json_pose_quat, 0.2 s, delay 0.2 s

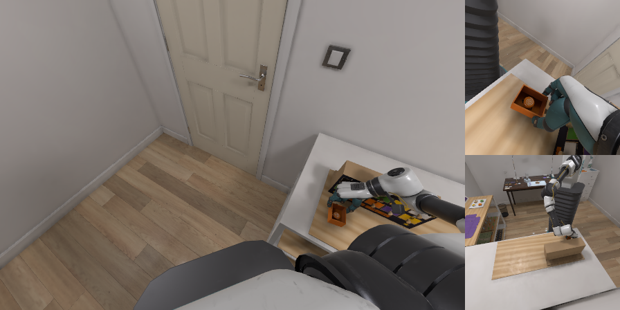R 198 -505 61, -15 13 -98, 66 75 0, 30, tips 15 15 124, 15 76 126, 7 44 67, -10 40 59, -21 40 54. Base. Camera 61 -31 745, 59 -19 -78, -31 -95 0
{"arm": {"position": [0.198, -0.505, 0.061], "rotation": [0.093, -0.348, -0.932, -0.036], "gripper": 0.030, "thumb": [0.015, 0.015, 0.124], "index": [0.015, 0.076, 0.126], "middle": [0.007, 0.044, 0.067], "ring": [-0.010, 0.040, 0.059], "little": [-0.021, 0.040, 0.054]}, "base": [0.000, 0.000, 0.000]}

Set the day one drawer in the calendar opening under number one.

{"arm": {"position": [0.170, -0.488, 0.091], "rotation": [0.133, -0.071, -0.988, -0.012], "gripper": 0.015, "thumb": [0.015, 0.030, 0.122], "index": [0.016, 0.061, 0.123], "middle": [0.007, 0.044, 0.064], "ring": [-0.010, 0.041, 0.057], "little": [-0.021, 0.041, 0.051]}}
